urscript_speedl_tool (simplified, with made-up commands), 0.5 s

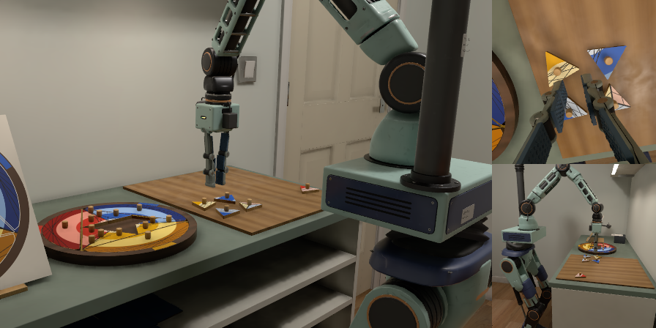R -63 327 1278, -1 100 0, 65 1 76, 24. Base. Camera 410, 1 22 98, 100 -4 0

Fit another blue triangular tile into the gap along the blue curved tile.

speedl(in_tool([0.019, 0.095, 0.022, 0.00, 0.01, 0.45]), a=5)
rq_move(211)
set_base([0.000, 0.000, 0.000])
